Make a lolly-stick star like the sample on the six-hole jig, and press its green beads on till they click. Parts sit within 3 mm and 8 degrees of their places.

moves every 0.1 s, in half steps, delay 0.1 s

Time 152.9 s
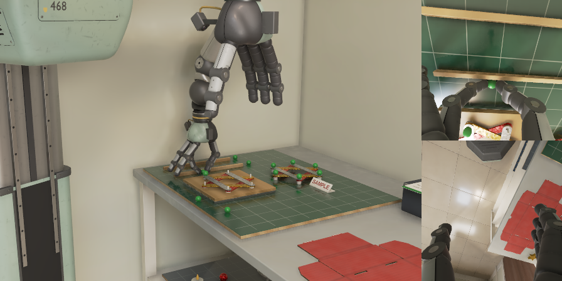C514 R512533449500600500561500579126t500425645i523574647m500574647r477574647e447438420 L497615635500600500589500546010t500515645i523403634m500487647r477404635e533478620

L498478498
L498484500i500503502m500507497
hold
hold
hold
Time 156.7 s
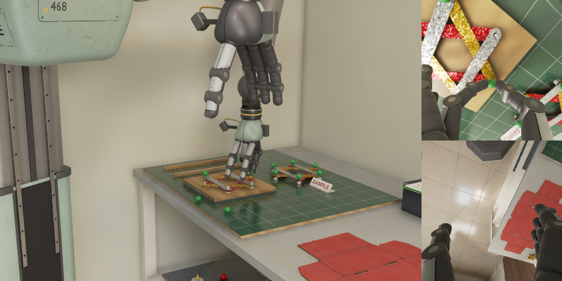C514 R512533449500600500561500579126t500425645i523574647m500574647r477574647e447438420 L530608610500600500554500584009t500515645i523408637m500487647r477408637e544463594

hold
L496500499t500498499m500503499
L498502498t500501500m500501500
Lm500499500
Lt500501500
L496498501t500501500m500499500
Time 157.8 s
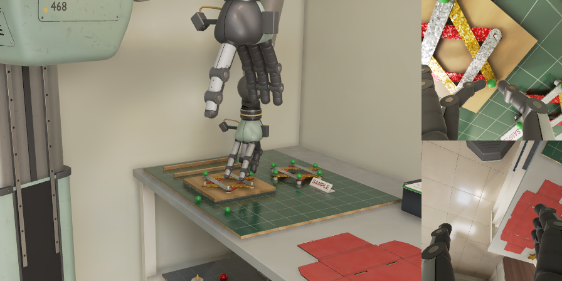C514 R512533449500600500561500579126t500425645i523574647m500574647r477574647e447438420 L530608610500600500554500584018t500519646i523406636m500483647r477405636e544463594

L498474511500492500500i500491493r500494495
L500476529500486500500r500494495
L500486557500480500500m500499500
L502494581500476500500e483502548
L504498597500474500500i500497497r500499499
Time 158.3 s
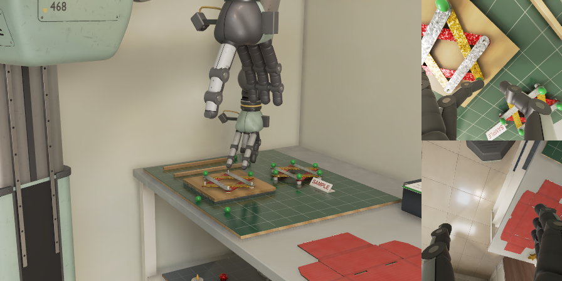C514 R512533449500600500561500579126t500425645i523574647m500574647r477574647e447438420 L531603621500600500541500591023t500521645i523400631m500480646r477398630e542459599

L504498607500472500500
L504498607500474498500i500497497
L504500607500474498500
L503510602500474500500
L502520589502474500500
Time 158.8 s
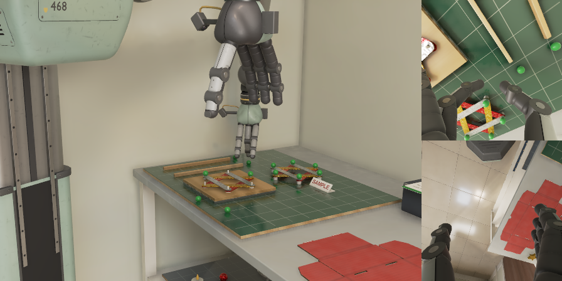C514 R512533449500600500561500579126t500425645i523574647m500574647r477574647e447438420 L533604647499600499519501598023t500522645i523400632m500480646r477398629e537463611

L502522567502478500500
L500518541502484498500
L500508518502490498500
hold
L499498496500500500500
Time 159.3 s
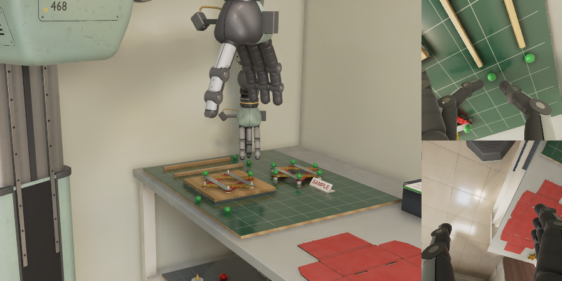C514 R512533449500600500561500579126t500425645i523574647m500574647r477574647e447438420 L534609660500600500503500600023t500522645i523400632m500480646r477398629e531470622

hold
hold
hold
hold
L496508501
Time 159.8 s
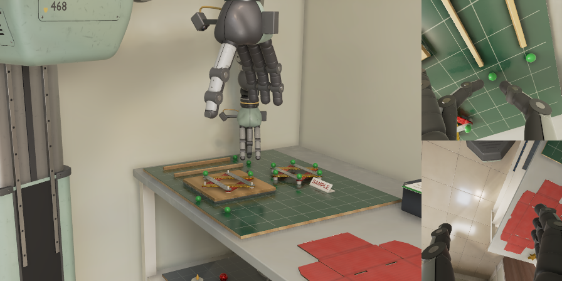C514 R512533449500600500561500579126t500425645i523574647m500574647r477574647e447438420 L534609660500600500504500600023t500522645i523400632m500480646r477398629e531470622

L498520500
L498526502
L498524500t500499500i500497498m500501500
L496516501t500495500m500504500
L498508498
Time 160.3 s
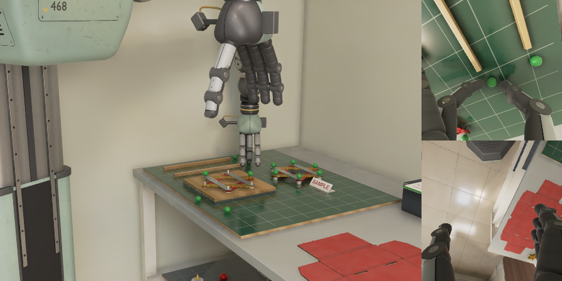C514 R512533449500600500561500579126t500425645i523574647m500574647r477574647e447438420 L534615660500600500504500600023t500521645i523399631m500481646r477398629e528474625

L498502498m500504500
L498500498t500495500m500504500
Lm500504500
Lt500495500m500505500
Lt500495500m500505500
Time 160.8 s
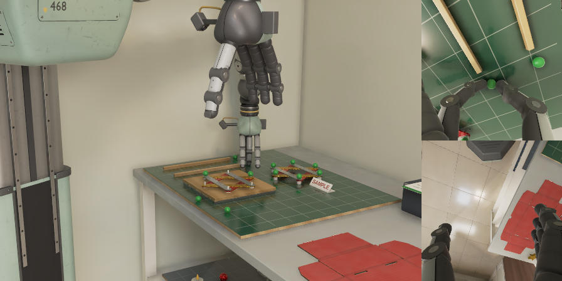C514 R512533449500600500561500579126t500425645i523574647m500574647r477574647e447438420 L534615660500600500504500600013t500515645i523398629m500485647r477398629e527475626

Lt500498499i500501501m500503499
Lt500498499i500505504m500505498r500504504
Lt500496498i500506505m500507497r500505504
L498494500i500506505m500507498r500506505
L498486500i500506504r500505504
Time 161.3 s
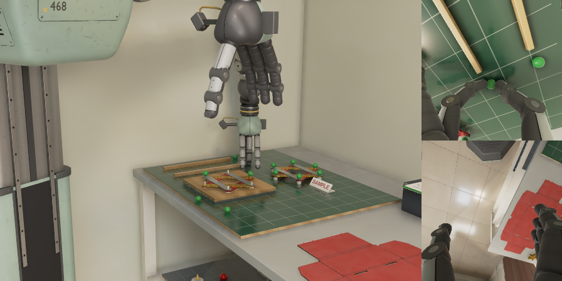C514 R512533449500600500561500579126t500425645i523574647m500574647r477574647e447438420 L534615660500600500504500600010t500514645i523403633m500486646r477402633e528475626

L498480500i500506504r500506504
L496476501
L498482498
hold
hold
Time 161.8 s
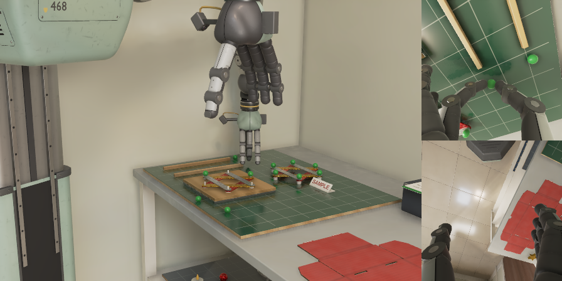C514 R512533449500600500561500579126t500425645i523574647m500574647r477574647e447438420 L534611660500600500504500600010t500514645i523408637m500486647r477408637e529472623

hold
L492486489500494500500
L485472475500486500500
L475460450500480500500
L466458434500476500500
L461472420500474498500
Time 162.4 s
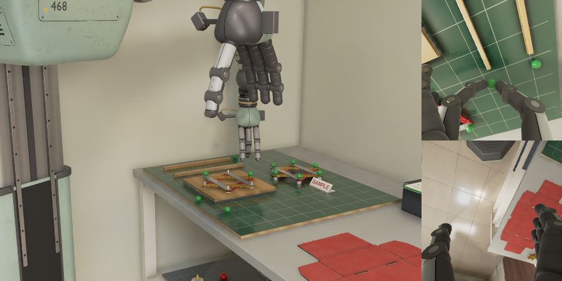C514 R512533449500600500561500579126t500425645i523574647m500574647r477574647e447438420 L531607655499600500495500600010t500514645i523408637m500486647r477408637e532467619

L456488415500474500500
L455496411500474500500
L458500415500474500500
L459506419498474500500
L462510426498474500500i500501501r500501501
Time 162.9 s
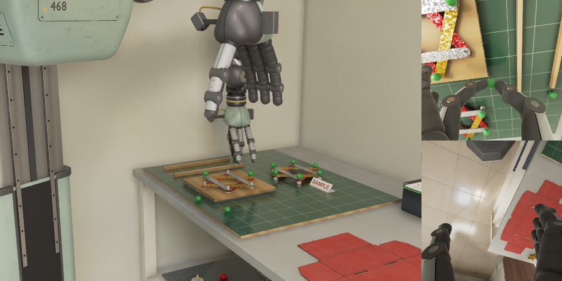C514 R512533449500600500561500579126t500425645i523574647m500574647r477574647e447438420 L520603632500600501470499596010t500514645i523408637m500486647r477408637e536459611

L471512447500478500500
L481512465500482500500
L490508484
hold
hold
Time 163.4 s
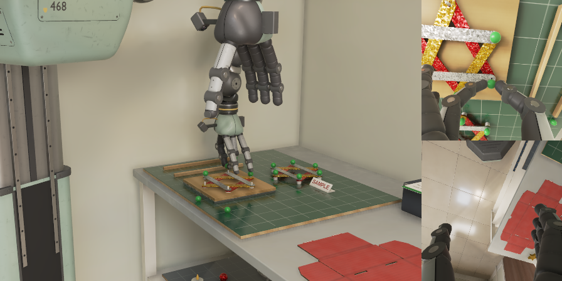C514 R512533449500600500561500579126t500425645i523574647m500574647r477574647e447438420 L514606619499600500454500589010t500514645i523409638m500486647r477409638e535461613

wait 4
L498498500
hold
hold
L498498500500498498500
L500500500
L498504500
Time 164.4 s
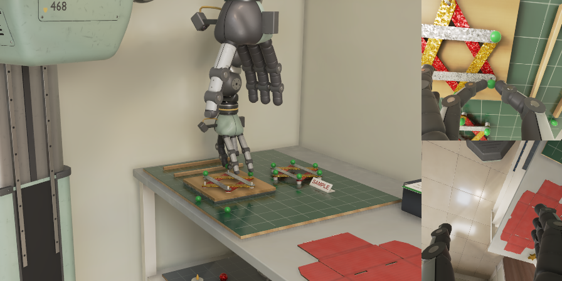C514 R512533449500600500561500579126t500425645i523574647m500574647r477574647e447438420 L515606619500600500454500589010t500514645i523409638m500486647r477409638e535461613

L498506500
L498506498
L496504499
hold
hold
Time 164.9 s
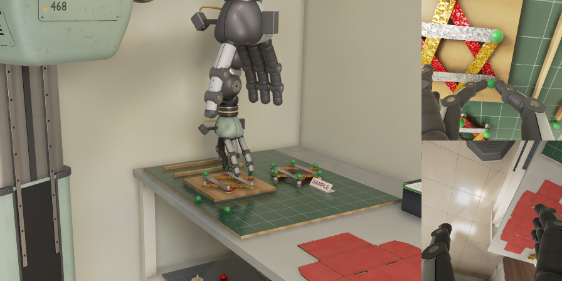C514 R512533449500600500561500579126t500425645i523574647m500574647r477574647e447438420 L515608619500600500453500588010t500514645i523409638m500486647r477409638e534462614

hold
L498500500t500498500m500503499
L498502500t500501500m500501500
Lm500499500
hold
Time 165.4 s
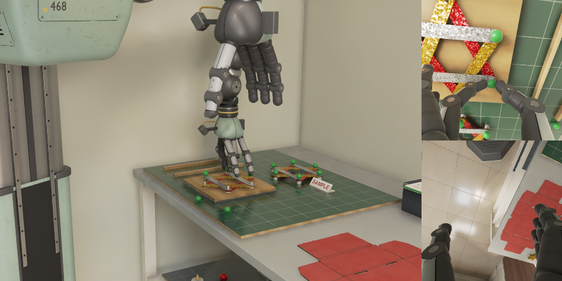C514 R512533449500600500561500579126t500425645i523574647m500574647r477574647e447438420 L515608620500600500453500588011t500515645i523409638m500486647r477409638e534463615

Lt500501500m500498500
hold
Lt500504500m500496500
L498494498t500502500i500496497m500499500r500496497
L498484498t500505500i500492495m500497500r500492494
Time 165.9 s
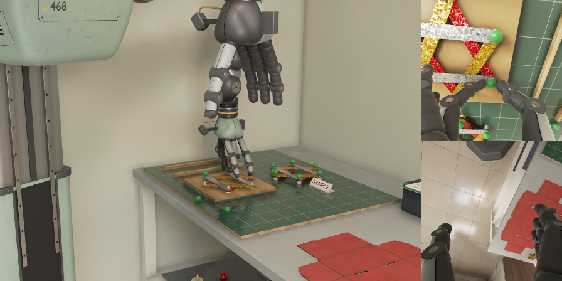C514 R512533449500600500561500579126t500425645i523574647m500574647r477574647e447438420 L515608620500600500453500588017t500517645i523409638m500483647r477409638e534463615

L498476502i500491493r500491493
L500474512500498500500i500492494r500492494
L501476526500496500500i500495496r500495496
L505486552500494500500r500497497
L509494576500494500500i500499499
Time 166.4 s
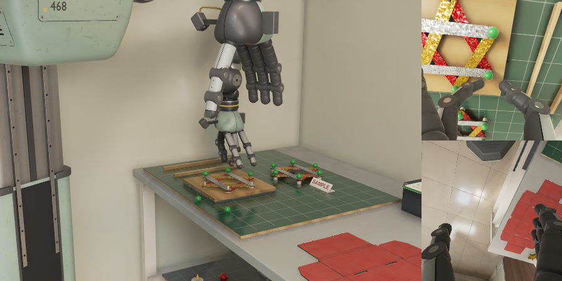C514 R512533449500600500561500579126t500425645i523574647m500574647r477574647e447438420 L515603622500600500452500588022t500521645i523399630m500481647r477399631e535459612

L513498591500494500500r500499499
L514498599500492500500
L512498600500492500500i500498498
L512498600500494500500
L512498600502494500500
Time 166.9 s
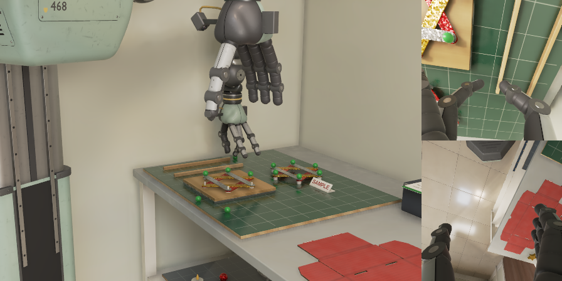C514 R512533449500600500561500579126t500425645i523574647m500574647r477574647e447438420 L519603646499600500446500584023t500521645i523399631m500481647r477398629e532462617

L512500600502492498500
L513510591500492498500
L511520583500492500500
L508524560502494500500
L503520536502496498500
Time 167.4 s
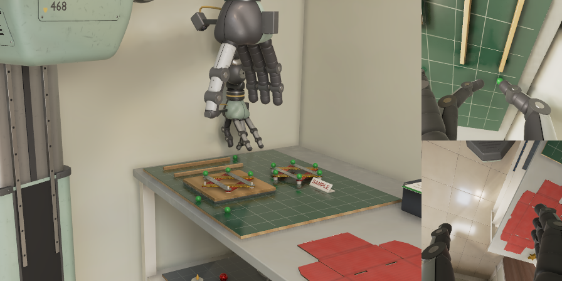C514 R512533449500600500561500579126t500425645i523574647m500574647r477574647e447438420 L523606672499600499441500580023t500521645i523399631m500480647r477398629e525471628

L499510516
hold
hold
hold
L498508498500498500500
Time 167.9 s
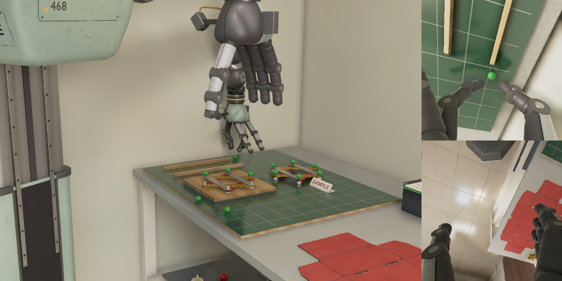C514 R512533449500600500561500579126t500425645i523574647m500574647r477574647e447438420 L524609677500600500439500579023t500521645i523399631m500480647r477398629e522475631

L498520498
L498526498500500500500
L496526499t500498500i500498498m500503500
L498518498t500494500m500506500
L498508498
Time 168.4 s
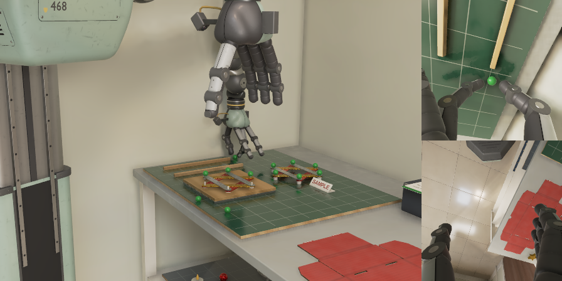C514 R512533449500600500561500579126t500425645i523574647m500574647r477574647e447438420 L524614677500600500439500579022t500521645i523399631m500481647r477398629e519478634

Lt500494500m500506500
Lt500494500m500506500
Lt500494500m500506500
Lt500497498i500499499m500506497r500501501
Lt500497498i500501501m500506497r500504504
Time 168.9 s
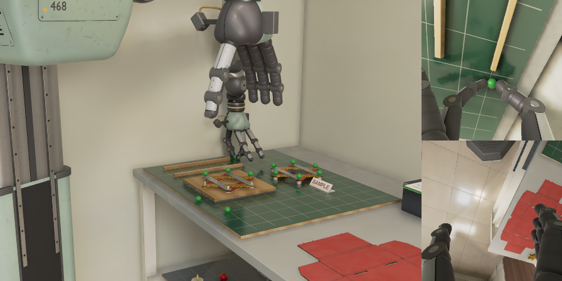C514 R512533449500600500561500579126t500425645i523574647m500574647r477574647e447438420 L524615677500600500439500579011t500515646i523400631m500486648r477398629e519479634

Li500502502m500507496r500505504
Li500502502m500505497r500506505
Li500502502m500505498r500505504
L498492500r500506504
L498486500
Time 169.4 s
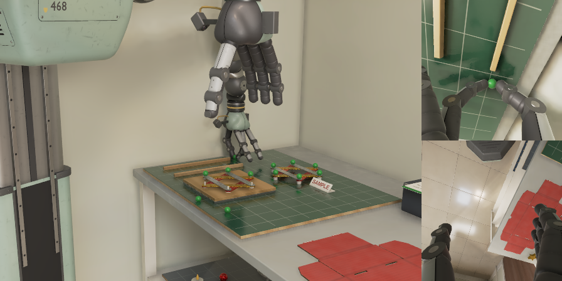C514 R512533449500600500561500579126t500425645i523574647m500574647r477574647e447438420 L524615677500600500439500579010t500515645i523402634m500487646r477404634e519479634

L498480498
L498478498
L496484501
hold
hold
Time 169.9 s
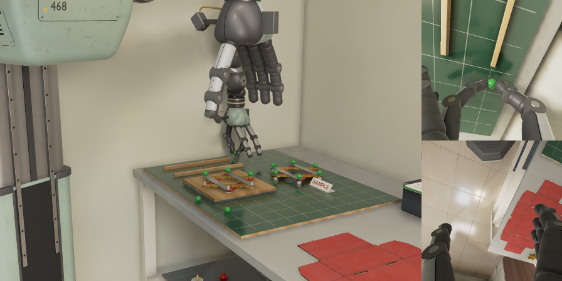C514 R512533449500600500561500579126t500425645i523574647m500574647r477574647e447438420 L524611677500600500439500579010t500515645i523403634m500487647r477409637e521476633

hold
L499486486500506500500
L500470469500512500500
L502456442500518500500
L503454418500520500500
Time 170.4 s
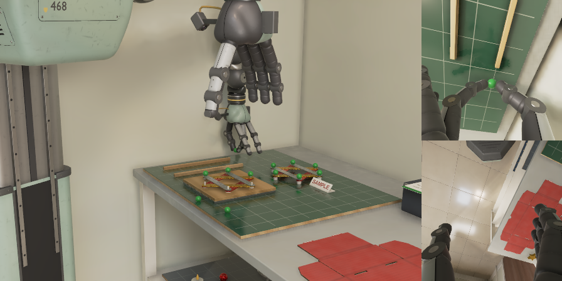C514 R512533449500600500561500579126t500425645i523574647m500574647r477574647e447438420 L524608672500600500444500583010t500515645i523403634m500487647r477409637e523473630

L504466403500522500500
L503484395500522500500
L504494393500522500500
L504498393500522500500
L504500393498522500500
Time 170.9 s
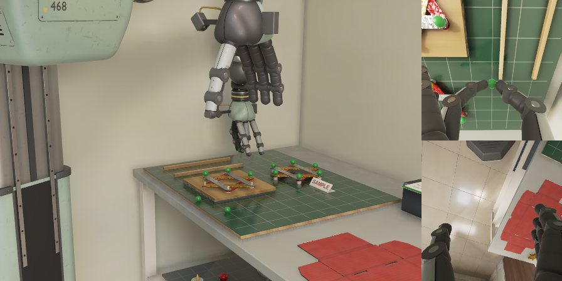C514 R512533449500600500561500579126t500425645i523574647m500574647r477574647e447438420 L526602642500600501464500593010t500515645i523403634m500487647r477409637e535460613

L504498391498522500500
L506498389500524500500
L504498393500522500500
L504498393500522500500
L505498397500522500500
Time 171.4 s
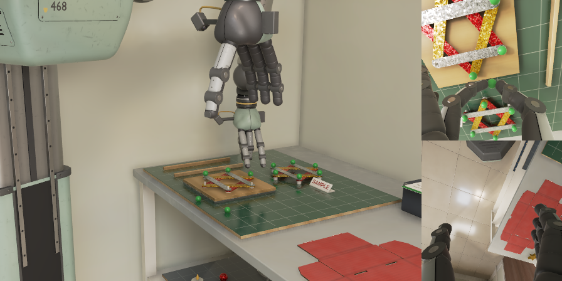C514 R512533449500600500561500579126t500425645i523574647m500574647r477574647e447438420 L528602616500600500482500598010t500515645i523403634m500487647r477409637e539456603

L505504413498518500500
L505508434500516500500e525514434
L503510446500514500500e542534365
L500514451498514500500e538552337
L499518457498514500500e522556359
